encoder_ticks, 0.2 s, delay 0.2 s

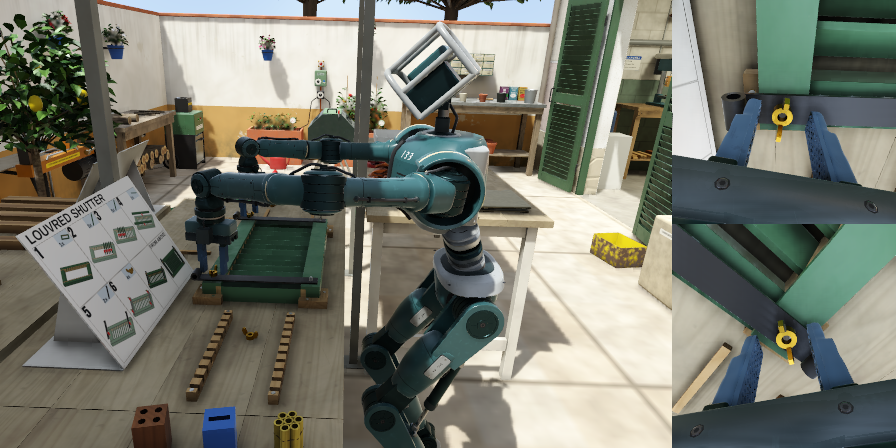R joints 84 27 -77 63 80 -97 71, 590 -198 75, 0 0 -100, 59 81 0, 41. L joints 98 32 -105 65 -80 84 -69, 586 242 76, 0 1 -100, -98 18 0, 41. Torso joints 354. Base. Camera 273 1274 569, 2 -94 -34, -100 -3 3
2999,2358,1177,2769,2961,949,2855,41,3167,2416,855,2788,1143,3003,1261,41,354,0,0,2048

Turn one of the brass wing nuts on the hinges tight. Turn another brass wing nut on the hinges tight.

3004,2366,1182,2727,2957,948,2805,41,3179,2431,856,2868,1139,3000,1324,41,354,0,0,2048
